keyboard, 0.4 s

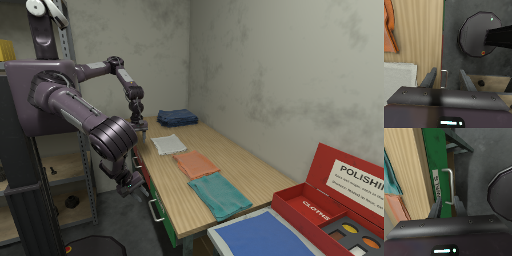R -208 617 753, 47 86 22, -77 52 -36, 30. L -299 482 1062, -1 100 1, -91 -1 -41, 56. Base. Camera 1441, 1 34 94, 100 -3 0

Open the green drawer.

R> a2 f42 s4 i2 e1 l6
